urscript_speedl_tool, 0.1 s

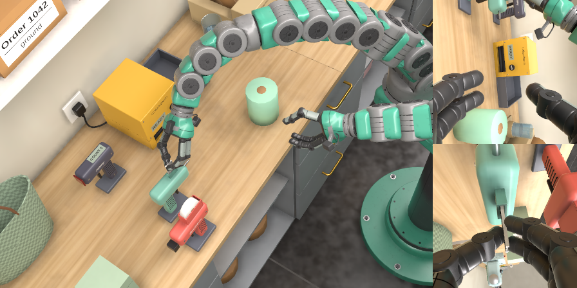R -296 1305 729, -33 74 -58, 81 -10 -58, 0, tips 0 -7 145, 12 7 147, -12 7 146. L 40 1266 787, -90 37 22, -28 -89 37, 42, tips 0 30 146, 12 -29 147, -12 -29 147. Camera 1516, -11 85 51, 99 13 0

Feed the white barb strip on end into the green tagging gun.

speedl(in_tool([0.000, 0.000, 0.000, 0.00, 0.00, 0.00]), a=5) # right
rq_move(255) # right
set_thumb([0.000, -0.188, 0.097]) # right
set_index([0.000, 0.183, 0.085]) # right
set_middle([0.000, 0.160, 0.072]) # right
speedl(in_tool([0.000, 0.000, 0.000, 0.00, 0.00, 0.00]), a=5) # left
rq_move(172) # left
set_thumb([0.000, 0.000, 0.000]) # left
set_index([0.000, 0.000, 0.000]) # left
set_middle([0.000, 0.000, 0.000]) # left
